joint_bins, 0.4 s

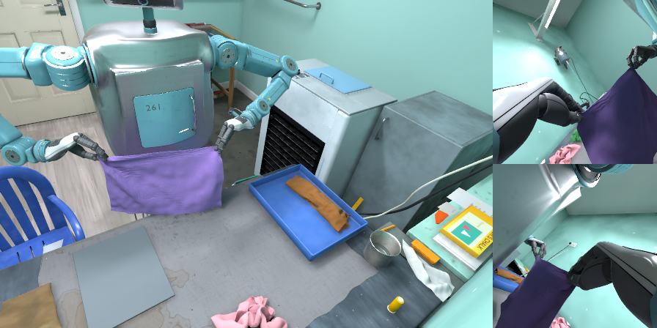R joints 76 113 -138 136 21 54 11, 200 -227 267, 49 72 -50, 29 40 87, 0, tips 12 45 123, 20 50 125, 4 55 127. L joints 6 75 -38 142 3 2 59, 306 102 267, 24 -69 -68, -45 55 -71, 0, tips 12 -41 125, 21 -48 125, 5 -50 125. Torso joints 377. Base. Camera 945 -253 814, -62 46 -64, 53 84 9

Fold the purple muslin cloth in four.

125 126 127 127 130 129 123 0 128 128 128 128 128 128 128 128 128 118 128 135 128 128 130 126 0 128 128 128 128 128 128 128 128 128 128 128 128 128
